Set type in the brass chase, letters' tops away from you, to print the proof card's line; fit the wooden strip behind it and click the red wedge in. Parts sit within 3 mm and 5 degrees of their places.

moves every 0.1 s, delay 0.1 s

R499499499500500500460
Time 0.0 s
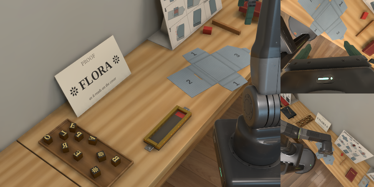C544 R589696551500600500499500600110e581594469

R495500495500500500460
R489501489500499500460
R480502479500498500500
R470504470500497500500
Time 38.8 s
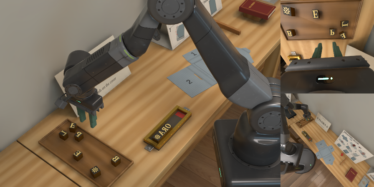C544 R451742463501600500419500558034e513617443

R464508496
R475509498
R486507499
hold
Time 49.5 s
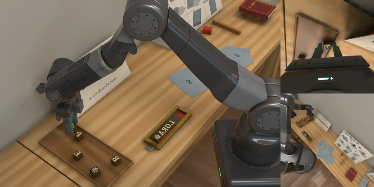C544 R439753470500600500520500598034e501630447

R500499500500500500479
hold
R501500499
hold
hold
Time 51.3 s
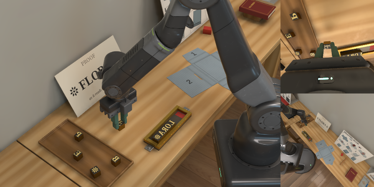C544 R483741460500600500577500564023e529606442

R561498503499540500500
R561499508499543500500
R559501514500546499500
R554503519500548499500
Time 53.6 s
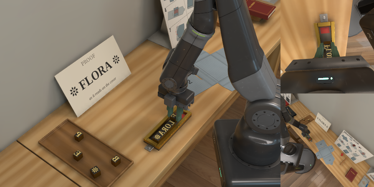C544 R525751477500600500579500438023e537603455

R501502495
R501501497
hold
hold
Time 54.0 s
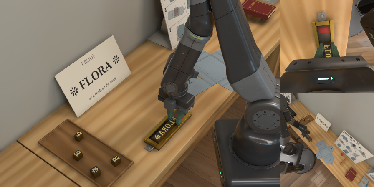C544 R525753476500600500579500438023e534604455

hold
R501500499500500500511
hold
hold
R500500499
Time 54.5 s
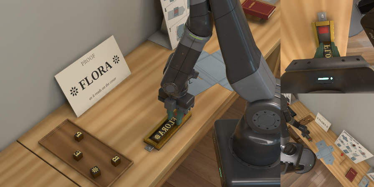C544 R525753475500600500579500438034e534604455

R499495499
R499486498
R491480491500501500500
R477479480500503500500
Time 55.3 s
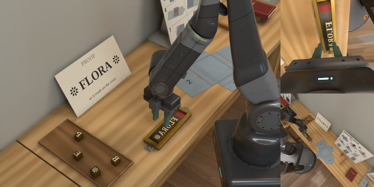C544 R511743463500600501575500434034e541599443

R451497460499506501500
R451499459499506500500
R451501459500506500500
R451503459500506501500
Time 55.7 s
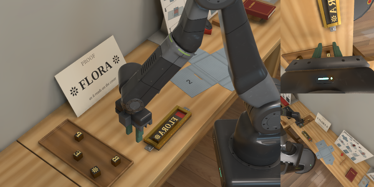C544 R489741446500600500568500427034e534603434

R454505462499506501500
R459506467499505500500
R468508474499504500500
R479510482500503501500
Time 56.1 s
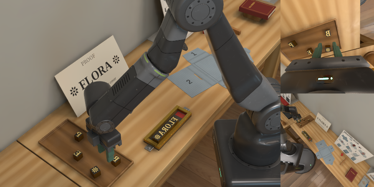C544 R468743430501600500562500421034e524610425

R489508490500502501500
R496503497
hold
hold
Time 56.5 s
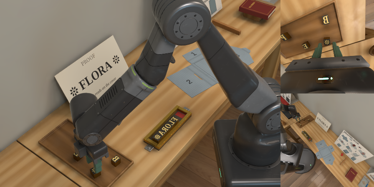C544 R462746424500600501559500419034e519614422

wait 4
R501499501
hold
hold
hold
R502509501
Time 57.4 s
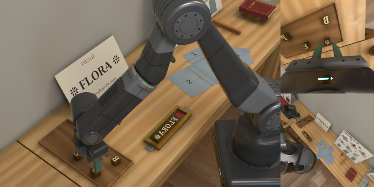C544 R462746425500600500559500420034e519614422

R502518501
R501518500
R500512500
R501506500
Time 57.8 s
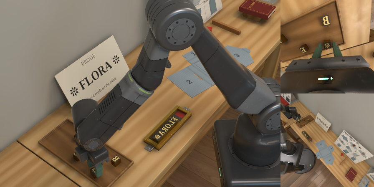C544 R462753425500600500559500420034e515617421

hold
hold
R501499501500500500479
hold
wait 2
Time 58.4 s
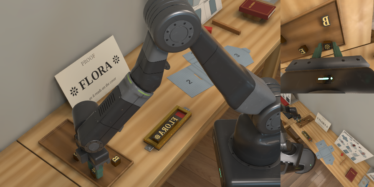C544 R462754425500600500559500420034e514618421

hold
hold
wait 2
R501493500
R501485501
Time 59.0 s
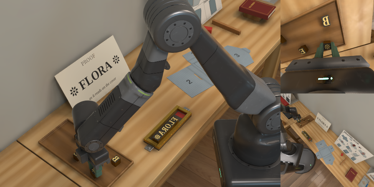C544 R462753425500600500559500420023e514618421

R506477505500499500500
R514474512500498500500
R529478524500497500500
R541485535500495500500
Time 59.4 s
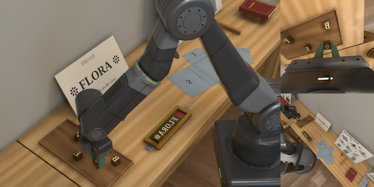C544 R466744429500600500561500421023e521612423

R547490541500494500500
R548494542500495500500
R548496541500495500500
R548498541500494500500
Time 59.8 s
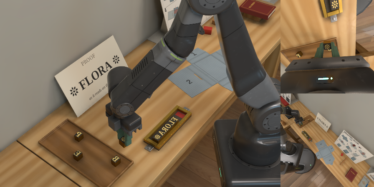C544 R487740446499600500567500426023e533604433

R549499541501494499500
R549500541501494499500
R548502541500495500500
R547504541500495500500
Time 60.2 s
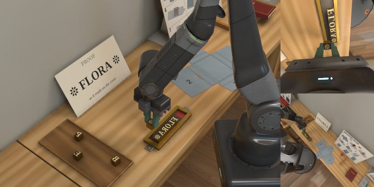C544 R508740463500600499574500432023e542599442

R543505537501495499500
R536507531501496499500
R526509523501497500500
R517510515501498500500
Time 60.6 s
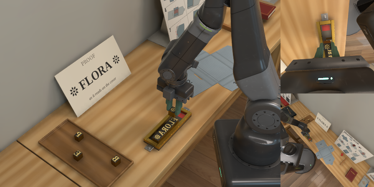C544 R525743478500600499578500437023e547598452

R508506507
hold
hold
hold
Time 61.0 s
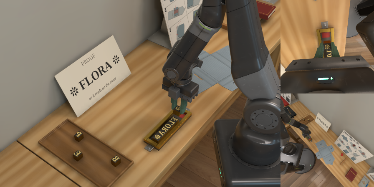C544 R529745481500600500578500438023e545599456

hold
hold
R500500499
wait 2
R500499499500499500500
hold
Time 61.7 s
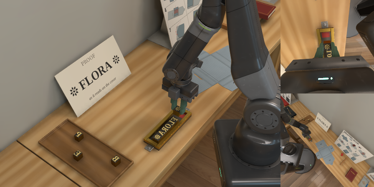C544 R528746481500600500579500438023e545599456

R500504500
R501512500
R501515499
R501514498
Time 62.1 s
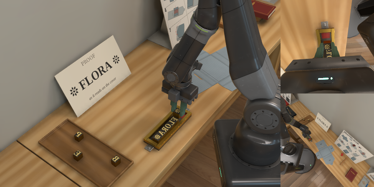C544 R528750481500600500579500439023e539602458

R501509497
R501504496
R501501496
hold
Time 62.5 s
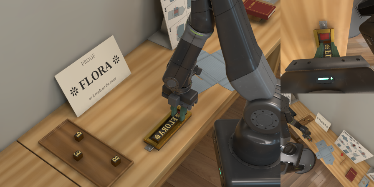C544 R529753480500600500579500439023e536604459

hold
hold
R500501498500500500511
hold
hold
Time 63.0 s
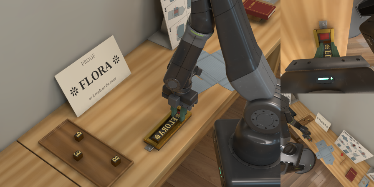C544 R529753480500600501579501438023e535604459

hold
hold
R501499500
R501494501500500500496
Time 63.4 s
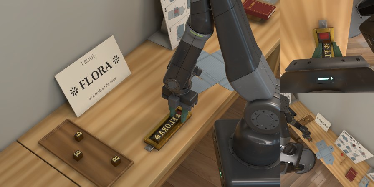C544 R528753479500600500579500439034e535604459

R501486501
R507480510500496500500
R516479526500491500500
R524482541500487500500
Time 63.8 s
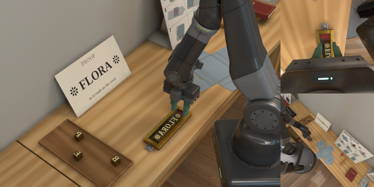C544 R531747483500600500582500442031e542601458

R529487550500484500500
R532491554500482499500
R533492555501481499500
R533494555501481499500
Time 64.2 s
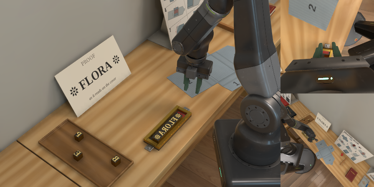C544 R543741504499600499593500464030e555598467

R533496555501481499500
R532497556501481499500
R532497556501481499500
R533498555501481499500
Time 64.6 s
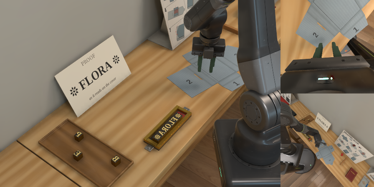C544 R558739529499600499600501492030e562601480

R533499555501481499500
R532499555501481499500
R532500556501481499500
R532501556500481500500
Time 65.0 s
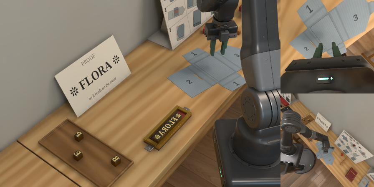C544 R572739553500600500598500520030e569606493

R532502555500481500500
R532502554501481499500
R532502554501481499500
R532504555501482500500
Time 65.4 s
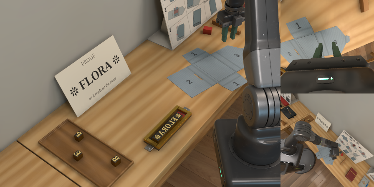C544 R587740577500600499588500547030e576616508

R531506555501482500500
R529507551501483499500
R526508545501484499500
R520509534501488500500
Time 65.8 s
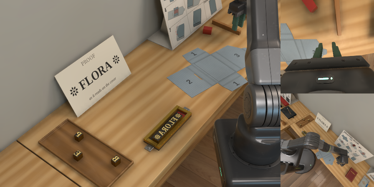C544 R600742600500600499572500569030e583630523

R513511523501492500500
R507508512501495500500
R502504504
hold
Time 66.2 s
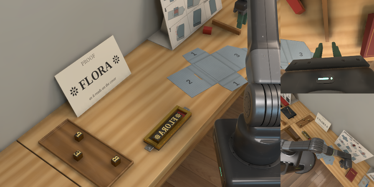C544 R606746609500600500564500577030e587641530

R499499499
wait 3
R498498499
hold
hold
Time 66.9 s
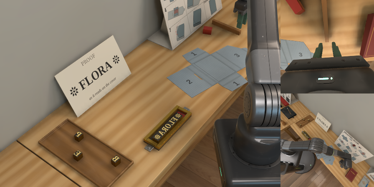C544 R606746609500600500564500577030e587641530

hold
R500512499500501500500
R500523498500502500500
R500522498
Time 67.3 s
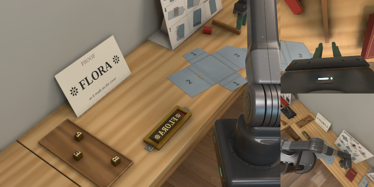C544 R606750609500600500565500576030e587642531

R500512499
R499505499
hold
hold
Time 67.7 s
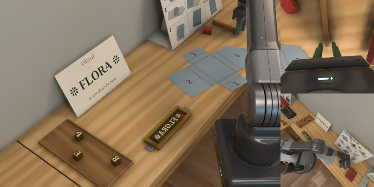C544 R606755609500600500565500576030e587646533

R500499499500500500476
hold
hold
hold
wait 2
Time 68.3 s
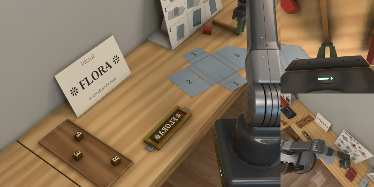C544 R606755609500600500565500576013e587646533

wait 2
R499492499
R499484499
R497475496500498499500
R493469489500496500500
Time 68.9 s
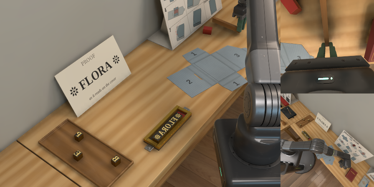C544 R606751609500600500565500576013e587644532

R482472471500490500500
R472479454500483500500
R466486446500480500500
R465490444499479500500
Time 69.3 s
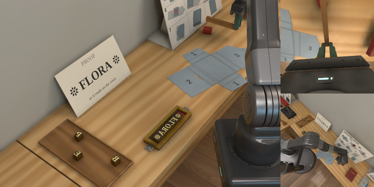C544 R597740595500600501550499587013e583629522

R465493444499479500500
R465495444500479500500
R465496444500479500500
R465497444499479500500
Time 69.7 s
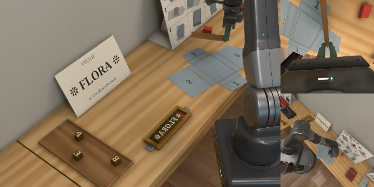C544 R581738571500600501520499598013e575615507

R466498444499479500500
R466498445499479501500
R465499445500480501500
R465500444500480500500
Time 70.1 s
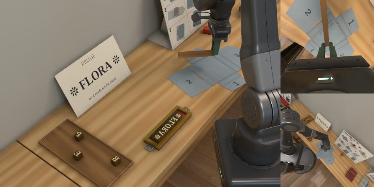C544 R566737547500600500488500599013e568606492

R466501444499479500500
R466501444499479501500
R465502445500479501500
R465503444500479501500
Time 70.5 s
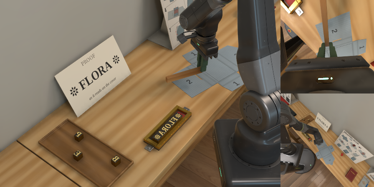C544 R550737523500600500458500591013e562600477

R465505444499479500500
R466506446499480500500
R469507451499482501500
R474509458499484501500
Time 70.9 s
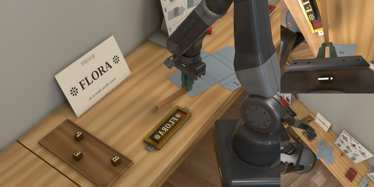C544 R535740499501600501432500573013e554598465

R481511470499489501500
R487511481499493501500
R494507491
R498502497
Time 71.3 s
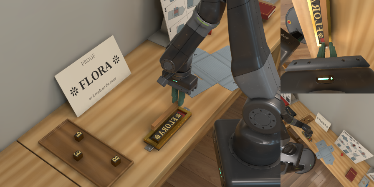C544 R528744488500600500421500562013e547599459

hold
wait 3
R501500500
hold
hold
